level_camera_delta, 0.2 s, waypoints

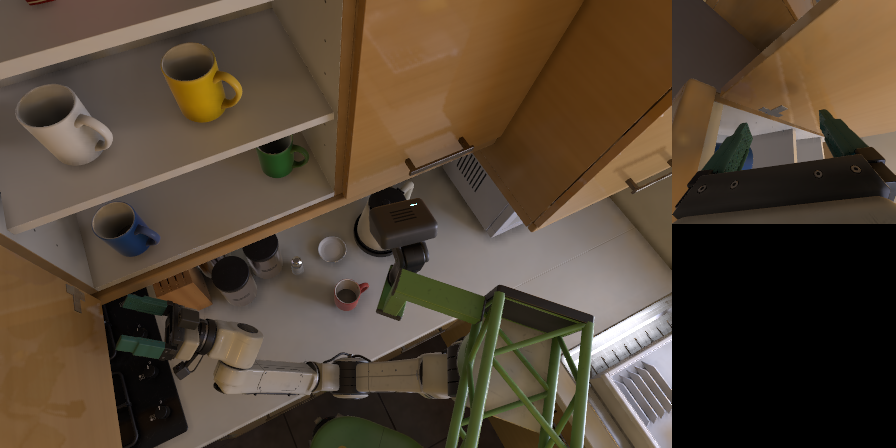R -355 781 169, -82 -57 8, 27 -50 -82, 94. Camera 1342, 2 90 43, 100 -3 0

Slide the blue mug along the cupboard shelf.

R501489506504520501500
